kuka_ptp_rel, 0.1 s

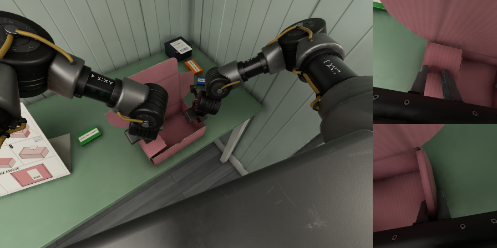R joints 79 33 -118 105 -41 -37 -44, 529 -199 28, 41 11 -90, 26 -97 0, 9. L joints 95 -13 -125 104 -73 -24 44, 472 18 107, 45 12 -89, 26 -96 0, 28. Torso joints 783. Base. Head -20 58. Camera 111 -23 684, 50 -18 -85, -35 -94 0

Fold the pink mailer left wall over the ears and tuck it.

R: GRIP(6.8)
L: PTP_REL {A1 0.11, A2 0.54, A3 -0.11, A4 1.03, A5 -0.08, A6 -0.47, A7 0.45}
L: GRIP(65.8)
